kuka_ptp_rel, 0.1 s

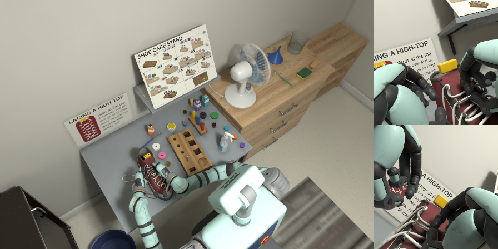R joints 50 11 -61 96 -14 -87 109, 560 79 138, 72 17 -67, 68 -2 73, 0, tips 15 32 91, 16 43 92, 6 37 55. L joints 19 16 -2 114 59 -60 26, 554 128 145, 35 -61 -71, -86 9 -50, 6, tips 14 -26 90, 15 -53 92, 5 -36 62. Torso joints 233. Base. Camera -18 365 1505, 42 -36 -83, -62 -78 3

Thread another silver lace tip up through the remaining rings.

R: PTP_REL {A1 -0.09, A2 0.21, A3 0.34, A4 0.91, A5 0.43, A6 -0.40, A7 -0.58}
L: GRIP(5.8)
